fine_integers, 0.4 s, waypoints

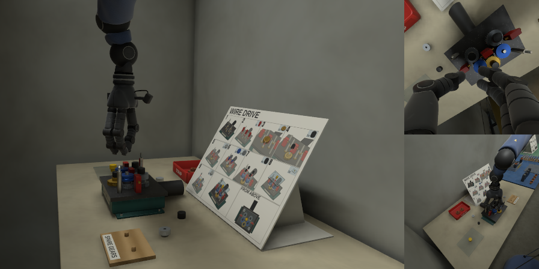R 561 -71 147, -1 0 -100, -68 -74 1, 24, tips 0 -24 177, 15 22 178, -15 22 178. Camera 340 -1029 323, 44 89 -14, 90 -44 3
56148,-7091,14707,29218,-11365,-94,2390,0,-2412,17657,1517,2233,17826,-1517,2222,17825

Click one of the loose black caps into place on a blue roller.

60199,684,14590,28835,-11526,-239,2392,0,-2477,17665,1517,2289,17841,-1517,2296,17865
